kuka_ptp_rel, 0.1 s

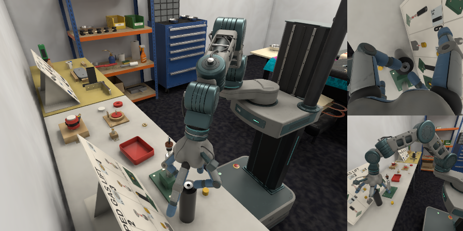R joints 23 -62 41 75 1 49 93, 636 272 919, 21 15 -97, 57 -82 0, 25, tips 0 -23 128, 105 0 152, 0 22 128, -104 0 153. Torso joints 582. Base. Camera 851 593 1403, -40 -75 -54, -88 47 0

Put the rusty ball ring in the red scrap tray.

PTP_REL {A1 -0.59, A2 0.56, A3 -1.64, A4 -0.56, A5 0.51, A6 2.26, A7 0.56}
GRIP(27.7)
SET_index({index_x 1.4, index_y 0.0, index_z -1.8})
SET_ring({ring_x -1.2, ring_y 0.0, ring_z -1.7})
